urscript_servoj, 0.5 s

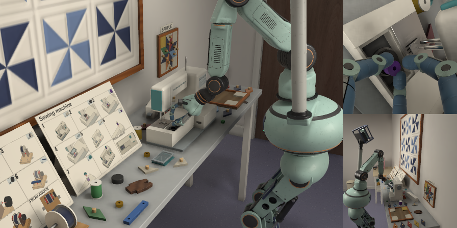R joints -42 36 135 40 -44 53, 398 250 102, 69 9 -72, 45 -83 33, 16, tips 0 -18 147, 11 6 144, -16 9 147. Torso joints 285. Base. Camera -307 1695 817, 41 -82 -39, -89 -45 0
servoj([-0.7274, 0.6345, 2.3534, 0.6975, -0.7746, 0.9316])
rq_move(225)
set_thumb([0.000, -0.018, 0.147])
set_index([0.011, 0.006, 0.144])
set_middle([-0.016, 0.009, 0.147])
set_torso([0.285])
set_base([0.000, 0.000, 0.0000])

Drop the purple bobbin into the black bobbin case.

servoj([-0.7034, 0.6834, 2.3185, 0.6612, -0.7840, 0.9488])
rq_move(252)
set_thumb([0.000, -0.015, 0.145])
set_index([0.010, 0.006, 0.144])
set_middle([-0.013, 0.005, 0.145])
